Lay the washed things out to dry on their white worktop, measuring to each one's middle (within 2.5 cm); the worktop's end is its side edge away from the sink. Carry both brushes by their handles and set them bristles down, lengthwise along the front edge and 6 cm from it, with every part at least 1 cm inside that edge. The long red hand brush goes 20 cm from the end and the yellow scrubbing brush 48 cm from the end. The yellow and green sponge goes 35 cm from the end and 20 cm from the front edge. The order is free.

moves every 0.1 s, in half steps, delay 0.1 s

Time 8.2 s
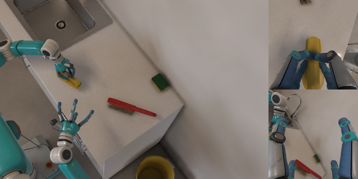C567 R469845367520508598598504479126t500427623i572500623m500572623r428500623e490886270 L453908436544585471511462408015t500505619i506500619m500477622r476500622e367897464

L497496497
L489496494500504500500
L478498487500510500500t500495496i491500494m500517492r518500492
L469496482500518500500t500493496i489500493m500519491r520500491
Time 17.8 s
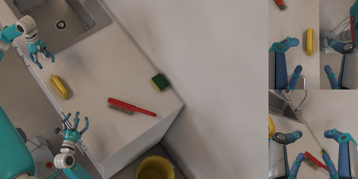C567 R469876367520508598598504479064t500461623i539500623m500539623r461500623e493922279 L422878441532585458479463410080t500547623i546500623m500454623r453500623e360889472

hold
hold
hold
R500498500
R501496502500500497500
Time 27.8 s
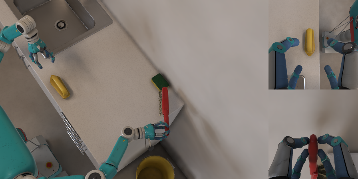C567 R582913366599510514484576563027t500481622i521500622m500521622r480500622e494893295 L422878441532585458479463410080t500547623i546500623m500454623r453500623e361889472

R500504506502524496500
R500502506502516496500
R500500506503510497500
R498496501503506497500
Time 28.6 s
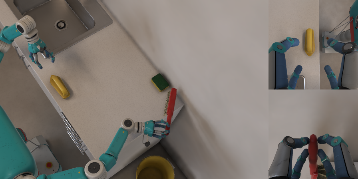C567 R583915367600507496497577564027t500481622i521500622m500521622r480500622e493897308 L422878441532585458479463410080t500547623i546500623m500454623r453500623e360889472

R482522513506512498500
R470534526506518498500
R461534534504522499500
R450526546504522499500
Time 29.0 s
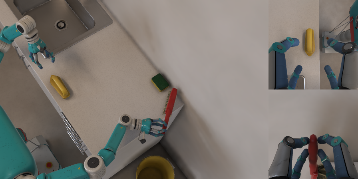C567 R579921370599506486505575566027t500481622i521500622m500521622r480500622e491901314 L422878441532585458479463410080t500547623i546500623m500454623r453500623e360889472

R448512553504520499500i467501479r533501477
R454502551503514500500
R464496541i467501479r533501477
R474494534503498497500i467501479r533501477
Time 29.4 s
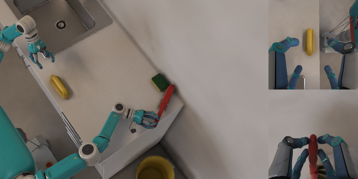C567 R569924381596507474512575565027t500481622i521500622m500521622r480500622e484907331 L422878442532585458479463410080t500547623i546500623m500454623r453500623e361889472

R479496531503494497500i467501479r533501477
R482496534502492499500i467501479r533501477
R486494533502490499500i467501479r533501477
R489494530502488499500i467501479r533501477
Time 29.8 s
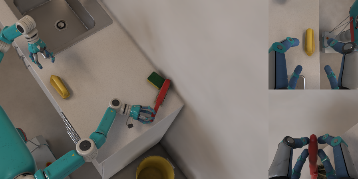C567 R565924389597506478510575565027t500481622i521500622m500521622r480500622e480908336 L422878441532585458479463410080t500547623i546500623m500454623r453500623e361889472

R494494524502488499500i467501479r533501477e497494505
R496496520502488499500i467501479r533501476e500492503
R499494514504490499500i467501479r533501476
R500496506i467501479r533501476
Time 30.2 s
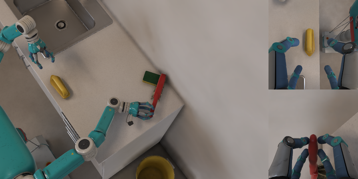C567 R564924394599506487504575566027t500481622i521500622m500521622r480500622e479907337 L422878441532585458479463410080t500547623i546500623m500454623r453500623e360889472

Ri467502479r533501477
R499494498502500499500i467502479r533501477
R499494498i467502479r533502477
Ri467502479r533502476
R496496501502494499500i467502479r533502476
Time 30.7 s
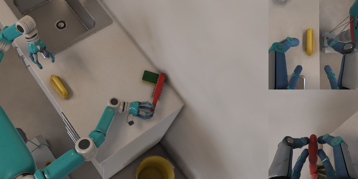C567 R564924395599506488503575566027t500481622i521500622m500521622r480500622e479907337 L422878441532585458479463410080t500547623i546500623m500454623r453500623e360889472

R494496505502488499500i467502479r533502477
R492494507502484499500i467502479r533502477
R491494511500478500500i467502479r533502476
R488494513501474502500i467502479m500465476r533502476
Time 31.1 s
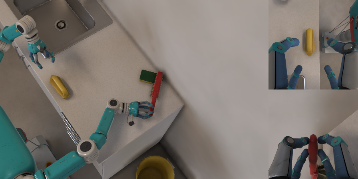C567 R564924396600506495499575566027t500481622i521500622m500521622r480500622e482905333 L422878441532585458479463410080t500547623i546500623m500454623r453500623e360889472

R486496512503470500500i467502479r534502476
R484496512502468499500i467502479r534502476
R482496510502468499500i467502479r534502476
R482496510503468500500i467502479r534502476
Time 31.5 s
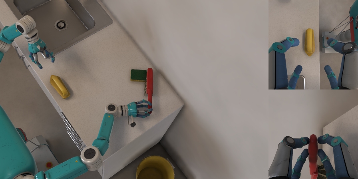C567 R561924399598506517484576563027t500481622i521500622m500521622r480500622e487901324 L422878441532585458479463410080t500547623i546500623m500454623r453500623e360889472

R482496510503468500500i467502479r534502476
R482496507503468500500i467502479r534502476
R481496509502470499500i467502479r534502476
R480494507502470499500i467502479r534502476
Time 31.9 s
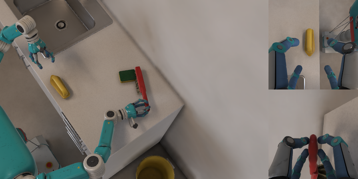C567 R557924402591506540470575558027t500481622i521500622m500521622r480500622e491899314 L422878441532585458479463410080t500547623i546500623m500454623r453500623e360889472

R480494507503468500500i467502479r534502476
R484494506503466500500i467502479r534502476
R485496505501468502500i467502479m500465475r534502476
R476496497501474502500i467502479r534502476
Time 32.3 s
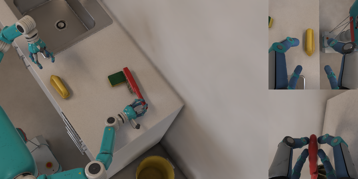C567 R553924405579506560457576549027t500481622i521500622m500521622r480500622e493898306 L422878441532585458479463410080t500547623i546500623m500454623r453500623e360889472

R463496485503480500500i467502479r534502476
R448496468503488500500i467502479r534502476e506484452
R439496455i467502479r534502476e501478449
R434494451i467502479r534502476e499480448
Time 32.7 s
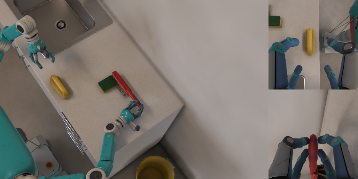C567 R546924402569506572450576542027t500481622i521500622m500521622r480500622e494897297 L422878441532585458479463410080t500547623i546500623m500454623r453500623e360889472

R438496453i467502479r534502476e499488453
R446496459i467502479r534502476e499494456
R457496466i467502479r534502476
R469496477i467502479r534502476
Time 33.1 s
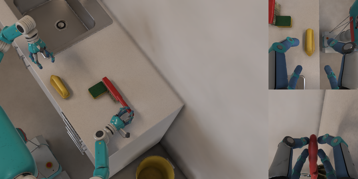C567 R533924393569506572450576542027t500481622i521500622m500521622r480500622e494894287 L422878441532585458479463410080t500547623i546500623m500454623r453500623e360889472

R481494487i467502479r534502476
R496488498i467502479r534502476
R508484506i467502479r534502476
R509486508i467502479r534502476
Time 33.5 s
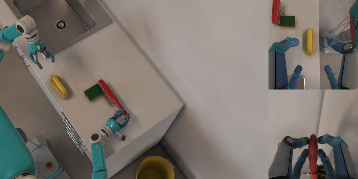C567 R529924390569506572450576542027t500481622i521500622m500521622r480500622e494893284 L422878441532585458479463410080t500547623i546500623m500454623r453500623e360889472

Ri467503479r534502476
Ri467503479r534502476
R499494498501500502500i467503479r534502476
Ri467503479r534502476
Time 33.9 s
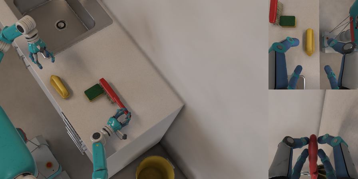C567 R530922391569506572450576542027t500481622i521500622m500521622r480500622e494893284 L422878441532585458479463410080t500547623i546500623m500454623r453500623e360889472

R499496498i467503480r534502476
Ri467503480r534503476
R499496498503500503500i467503480r534503476
R497492500i467503479r534503476 L497494500
R497482497i467503479r534503476e500504494 L496484498e499490498
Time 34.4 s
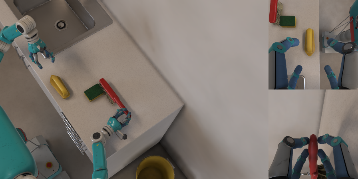C567 R530922391569506572449575542027t500481622i521500622m500521622r480500622e494893284 L422878441532585458479463410080t500547623i546500623m500454623r453500623e360889472

R497470497i467503479r534503476e501504489 L497472497e497476497
R497460497503500500500i467503479r534503476e501496489 L496462495e497466497
R497450500i467503480r534503476e499486493 L497454497e496458495
R497444500i467503480r534503476e498480491 L497446500e498450494
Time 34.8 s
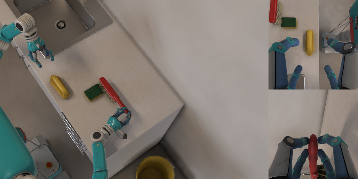C567 R530917390569506572450575542027t500481622i521500622m500521622r480500622e494892283 L421873441532585458479463410080t500547623i546500623m500454623r453500623e360884471

R499444498i467503480r534503476e496474493 L499444498e499448493
R497446497i467503479r534503476e498472494 L497448497502500499500e498450494
R497454500i467503479r534503476e497474497 L499456498e496458495
R499460498t500522487i467503479r534503476e497478497 L497460500e497464497
